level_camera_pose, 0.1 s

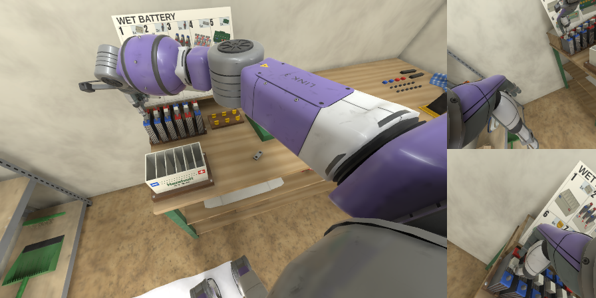R -299 367 456, 0 100 0, -31 0 95, 11, tips 15 28 125, 15 65 125, 6 44 74, -10 40 66. L -481 276 -13, 0 100 0, 46 0 -89, 96, tips 15 12 123, 21 -106 124, 4 -106 125, -13 -107 122. Base. Head -27 53. Camera 1371, 0 80 60, 100 0 0
R425592364500600500469500595011t500500500i500500500m500500500r500500500 L380569247500600500546500411096t500500500i500500500m500500500r500500500 B500500500 E500500

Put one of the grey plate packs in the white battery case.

R425593364500600500469500595011t500499500
